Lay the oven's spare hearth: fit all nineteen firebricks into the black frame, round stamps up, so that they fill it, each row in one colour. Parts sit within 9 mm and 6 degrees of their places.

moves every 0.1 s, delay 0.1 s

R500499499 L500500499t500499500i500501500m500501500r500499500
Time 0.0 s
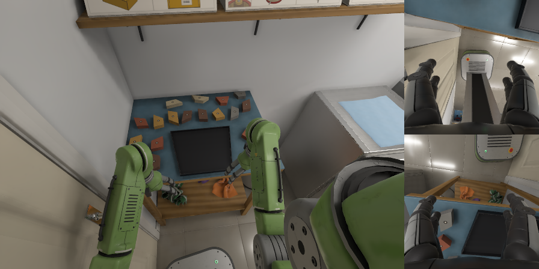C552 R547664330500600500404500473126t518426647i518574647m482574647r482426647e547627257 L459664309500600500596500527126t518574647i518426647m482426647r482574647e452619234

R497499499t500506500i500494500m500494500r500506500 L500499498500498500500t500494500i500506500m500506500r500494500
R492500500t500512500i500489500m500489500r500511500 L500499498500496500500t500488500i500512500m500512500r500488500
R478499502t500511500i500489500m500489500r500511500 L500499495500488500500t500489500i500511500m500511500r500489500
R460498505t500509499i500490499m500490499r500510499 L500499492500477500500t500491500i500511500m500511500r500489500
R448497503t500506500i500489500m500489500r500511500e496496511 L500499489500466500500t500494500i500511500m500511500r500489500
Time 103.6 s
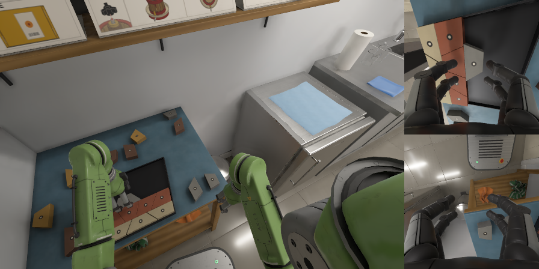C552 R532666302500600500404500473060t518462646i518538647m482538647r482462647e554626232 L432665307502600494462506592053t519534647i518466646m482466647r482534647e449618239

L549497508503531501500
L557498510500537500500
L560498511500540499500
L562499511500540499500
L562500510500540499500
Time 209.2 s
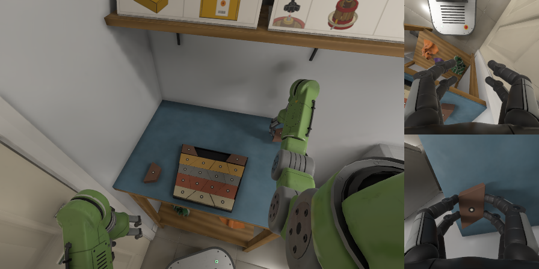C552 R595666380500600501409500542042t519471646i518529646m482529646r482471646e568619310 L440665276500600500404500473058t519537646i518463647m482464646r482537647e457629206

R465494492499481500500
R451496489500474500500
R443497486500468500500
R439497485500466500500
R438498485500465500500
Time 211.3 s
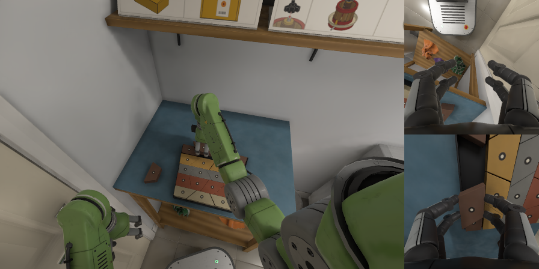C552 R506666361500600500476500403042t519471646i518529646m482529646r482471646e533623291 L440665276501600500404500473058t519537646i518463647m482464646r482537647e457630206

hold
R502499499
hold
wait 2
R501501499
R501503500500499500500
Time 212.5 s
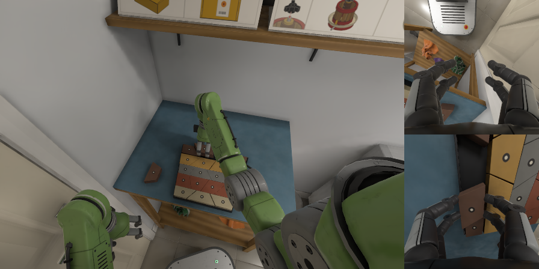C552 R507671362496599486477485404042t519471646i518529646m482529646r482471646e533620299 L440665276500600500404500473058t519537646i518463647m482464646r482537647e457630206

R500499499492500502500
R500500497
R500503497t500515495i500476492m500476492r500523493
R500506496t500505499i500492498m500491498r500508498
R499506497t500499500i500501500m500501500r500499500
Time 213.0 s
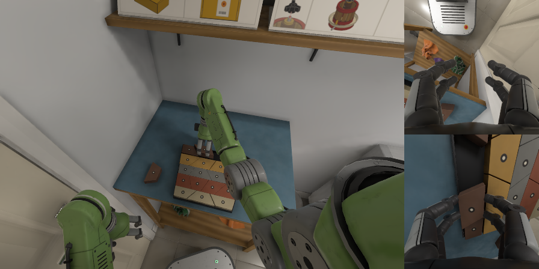C552 R507672362495598478477478405042t519471646i518529646m482529646r482471646e533618302 L440665276500600500404500473058t519537646i518463647m482464646r482537647e457630206

R499504498
R500502499t500499500i500502500m500502500r500499500
Rt500498500i500502500m500502500r500499500
Rt500496500i500505500m500505500r500496500
Rm500505500r500496500
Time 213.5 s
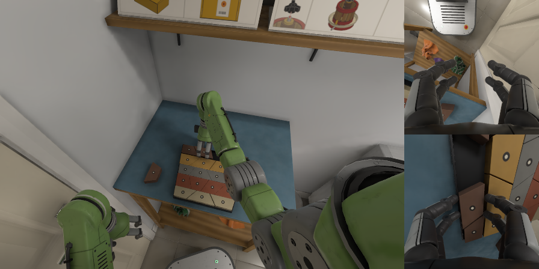C552 R507674361495598479477478405048t519468646i518532646m482531646r482468646e533619301 L440665276501600500404500473058t519537646i518463647m482464646r482537647e457630206

Ri500505500m500506500
Rm500506500
Rm500502500
hold
R500494499i500499500m500499500
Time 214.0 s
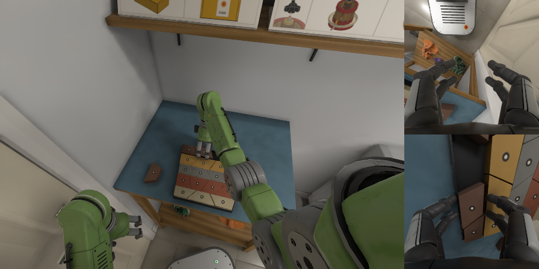C552 R507674361495598479477478405056t519465646i518537646m482537646r482465646e533619301 L440665276501600500404500473058t519537646i518463647m482464646r482537647e457630206

R500488499501500500500t500498500i500501500r500498500
R500482498506499499500
R498478497511498498500i500501500
R491483493513493497500
R482491489513486497500
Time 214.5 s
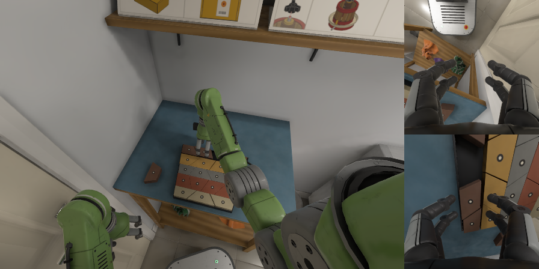C552 R506666361497599490479489403058t519463646i518537646m482537646r482463646e533619297 L440665276501600500404500473058t519537646i518463647m482464646r482537647e457630206

R467495483508474499500
R455496479503464500500
R447498476501458500500
R445499475500455500500
R444499473500454501500
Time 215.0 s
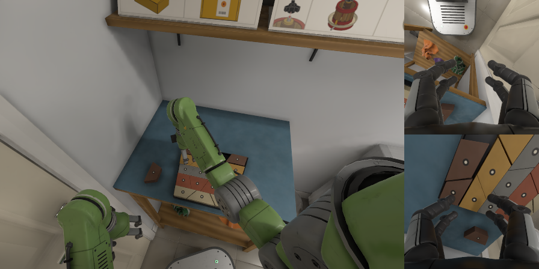C552 R484664351501600500538500407058t519463646i518537646m482537646r482463646e526620289 L440665276500600500404500473058t519537646i518463647m482464646r482537647e457630206

R444499473500454501500
R447501474500456501500
R451502476499460501500
R463502482499470501500
R476501488500480501500
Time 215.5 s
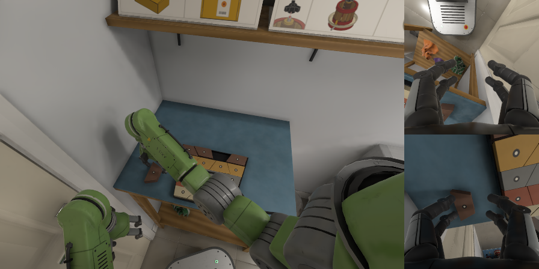C552 R456665339501600499593499463058t519463646i518537646m482537646r482463646e513615288 L440665276500600500404500473058t519537646i518463647m482464646r482537647e458630206

R488500494500490501500
R497500497500497501500
hold
hold
hold
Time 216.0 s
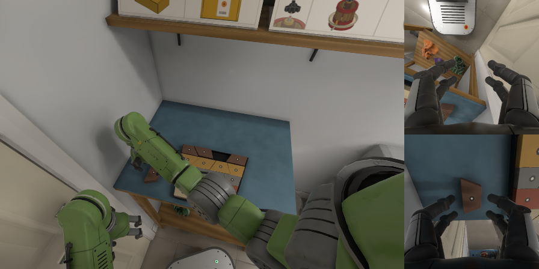C552 R451665336501600499597499475058t519463646i518537646m482537646r482463646e509614287 L440665276501600500404501473058t519537646i518463647m482464646r482537647e458630206

hold
R501503500
R502509500501500501500
R502518500
R502525499t500503500i500497500m500497500r500503500
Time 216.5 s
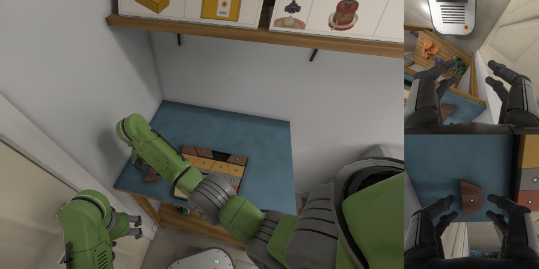C552 R451670337500600500597500475058t519463646i518537646m482537646r482463646e510616287 L440665276501600500404501473058t519537646i518463647m482464646r482537647e458630206

R501521499t500508500i500492500m500492500r500508500
R501513500t500501500i500498500m500499500r500501500
R501505500t500508499i500487498m500487498r500512498
R501502499t500502500i500498500m500498500r500502500
Rt500504500i500501500m500501500r500504500
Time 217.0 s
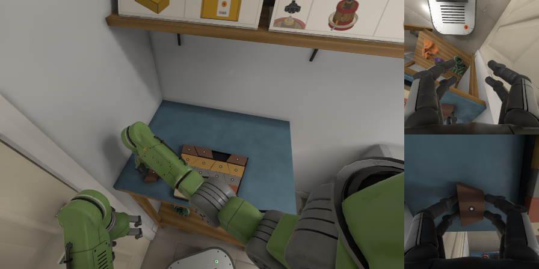C552 R452676337500600500597500475045t519469646i518530646m482530646r482469646e510619287 L440665276501600500404501473058t519537646i518463647m482464646r482537647e458630206

Rt500509498i500486497m500486497r500514497
R501500499500501500500t500521494i500469490m500469490r500530490
Rt500529489i500457481m500457481r500541482
Rt500527490i500460482m500459482r500539483
Rt500526490i500463484m500462484r500537484
R501498499t500524491i500465486m500465486r500535486
R501495499t500523492i500466487m500466487r500534487
R501489499i500467487r500533487
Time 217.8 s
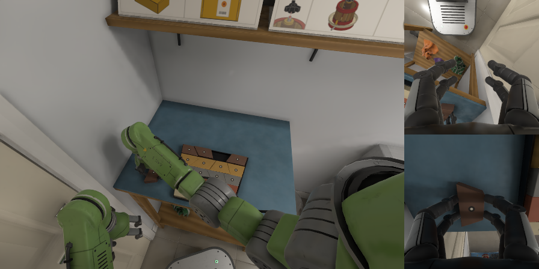C552 R452676337500600500597500474041t519471646i518529646m482529646r482471646e510619287 L440665276501600500404501473058t519537646i518463647m482464646r482537647e458630206

R501479500t500522492
R501472500
R504476500500502500500
R509485501500505500500
R521492505500512500500
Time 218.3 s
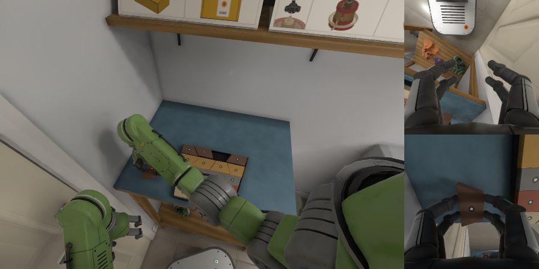C552 R453666337500600500596501472042t519471646i518529646m482529646r482471646e511615287 L440665276501600500404501473058t519537646i518463647m482464646r482537647e458630206

R535495509500520500500
R548497512500528500500
R557497515500534500500
R561498516499537500500
R562499517499537499500
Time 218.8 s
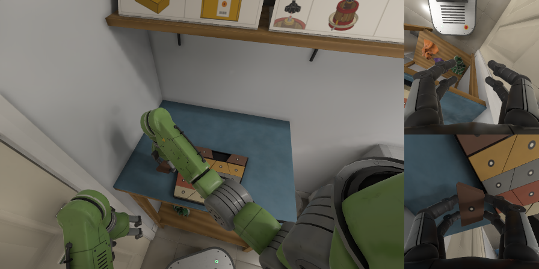C552 R472664342499600501578501437042t519471646i518529646m482529646r482471646e522619284 L440665276501600500404501473058t519537646i518463647m482464646r482537647e458630206

R562500517500537499500
R561501516500537499500
R561502516500538499500
R560502516500537499500
R555503514499533499500
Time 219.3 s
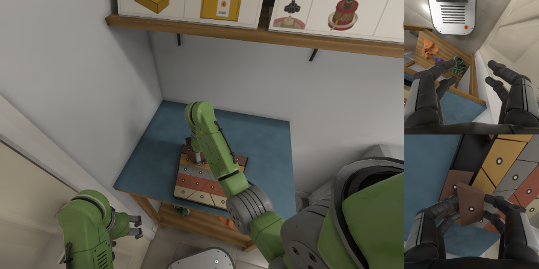C552 R507665352499600501513501401042t519471646i518529646m482529646r482471646e537624283 L440665276501600500404501473058t519537646i518463647m482464646r482537647e457630206

R546503512499528499500
R531501508500519499500
R517500504501510499500
R507499501501504499500
R502499499
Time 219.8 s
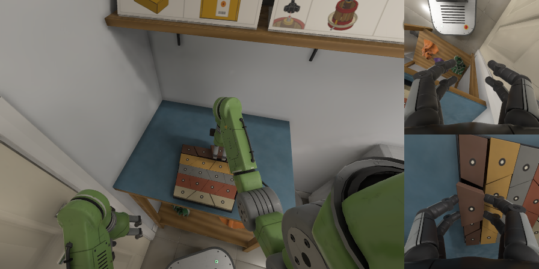C552 R524666356500600500477500403042t519471646i518529646m482529646r482471646e540625284 L440665276500600500404500473058t519537646i518463647m482464646r482537647e457630206

hold
hold
R500501499
R500504500499500500500
R500508500497501501500
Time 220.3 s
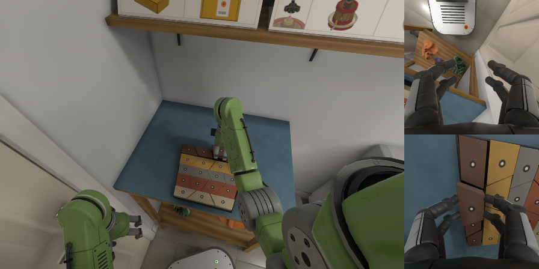C552 R525666357500600501476501403042t519471646i518529646m482529646r482471646e541625284 L440665276501600500404500473058t519537646i518463647m482464646r482537647e457630206

R500510501494501502500
R500507503490500503500
R501503504487500503500
R501499502488500503500
R500498499492500502500
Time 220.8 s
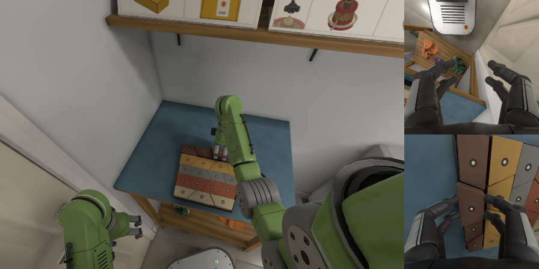C552 R525671358497599486475485404042t519471646i518529646m482529646r482471646e540622292 L440665276500600500404500473058t519537646i518463647m482464646r482537647e457630206

R500500497496500501500
R500503496t500517495i500475492m500474492r500526492
R500505497t500506499i500491498m500491498r500509498
R500507497t500499500i500501500m500501500r500499500
R500505498t500499500i500501500m500501500r500499500
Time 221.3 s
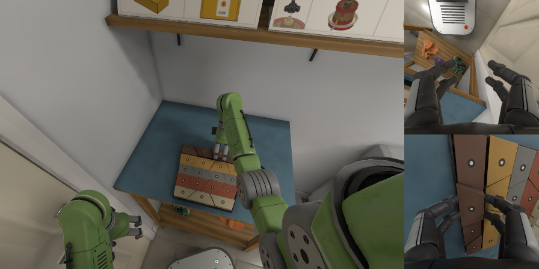C552 R525672357495597478476477406043t519470646i518529646m482529646r482471646e540620295 L440665276500600500404500473058t519537646i518463647m482464646r482537647e457630206

Rt500499500i500501500m500501500r500499500
Rt500498500i500502500m500502500r500499500
Rt500496500i500505500m500505500r500496500
Rt500496500i500506500m500506500r500495500
Ri500507500m500507500r500497500
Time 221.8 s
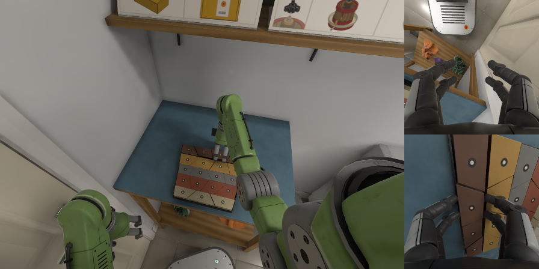C552 R525674357495597478476477406049t519467646i518531646m482531646r482467646e540621295 L440665276500600500404500473058t519537646i518463647m482464646r482537647e457630206

Rt500499500i500503500
Rm500502500
Rm500499500
R500495499
R500489499502500500500t500497500i500503500m500502500r500496500
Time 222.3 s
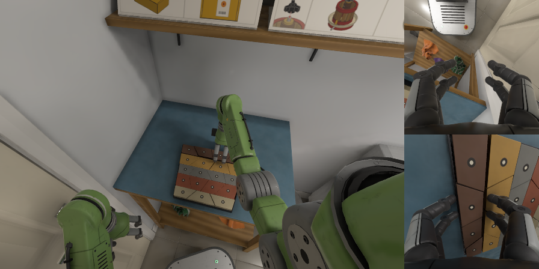C552 R525674356495597478476477406057t519464646i518537646m482537646r482465646e540621295 L440665276500600500404500473058t519537646i518463647m482464646r482537647e457630206

R501481498507500499500t500491500i500508500m500508500r500491500
R502477497511500497500t500489500i500511500m500511500r500488500
R509480495513500497500
R518486492513500497500t500496500r500495500
R533487489509500498500
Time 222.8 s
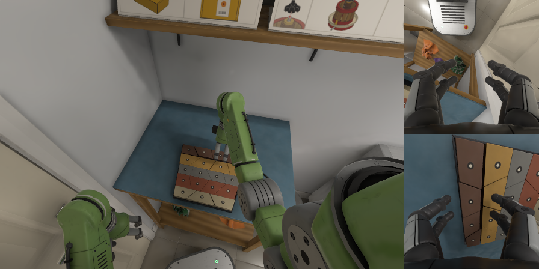C552 R526665356498600492475492403077t519454646i518546646m482546646r482454646e541621287 L440665276501600500404500473058t519537646i518463647m482464646r482537647e457630206

R546484487
R555484486
R558485484
R559486483499500499500
R556488484
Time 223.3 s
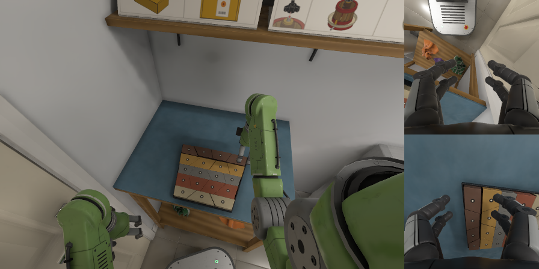C552 R550657350499600501475501403079t519452646i518548646m482548646r482452646e548619276 L440665276501600500404501473058t519537646i518463647m482464646r482537647e457630207

R547491486
R536494489
R522496493
R510498497
hold
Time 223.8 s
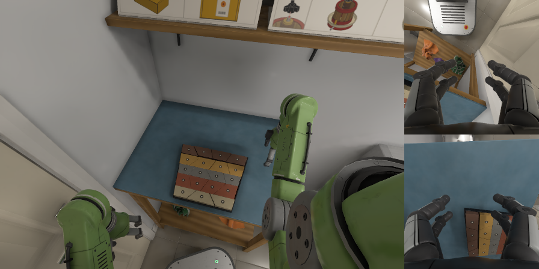C552 R573653343499600501475500403079t519452646i518548646m482548646r482452646e552614273 L440665276500600500404500473058t519537646i518463647m482464646r482537647e457630207

hold
hold
hold
hold
hold
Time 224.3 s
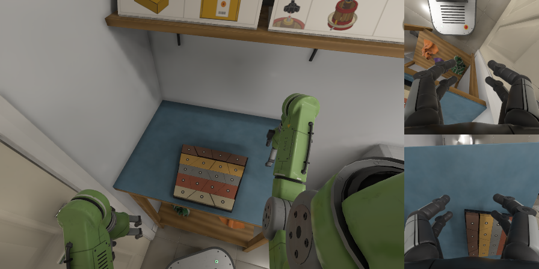C552 R573653343500600500475500403079t519452646i518548646m482548646r482452646e552614273 L440665276500600500404500473058t519537646i518463647m482464646r482537647e457630207

hold
hold
hold
hold
hold
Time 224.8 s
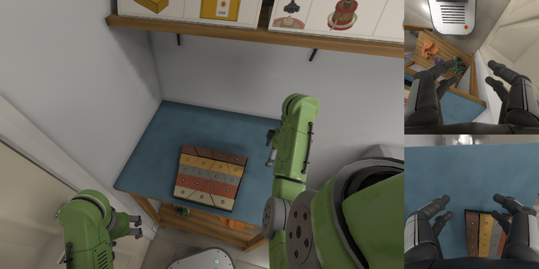C552 R573653343500600500475500403079t519452646i518548646m482548646r482452646e552614273 L440665276500600500404500473058t519537646i518463647m482464646r482537647e457630207

done
